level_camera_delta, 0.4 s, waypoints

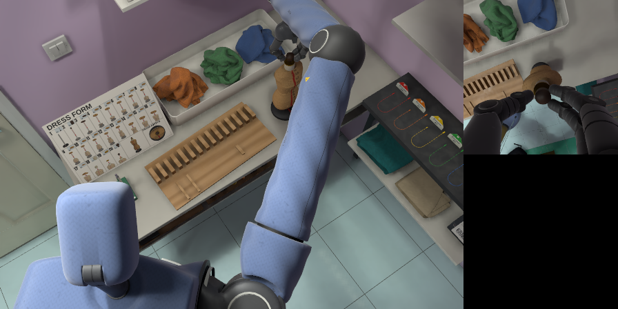R 136 1315 1061, 0 100 1, 98 0 19, 27, tips 0 -25 176, 15 25 178, -15 24 178. Base. Camera 1668, -5 89 45, 100 5 0

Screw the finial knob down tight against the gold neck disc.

R501502501500583500476t500521492i500483495m500484495 B500500500
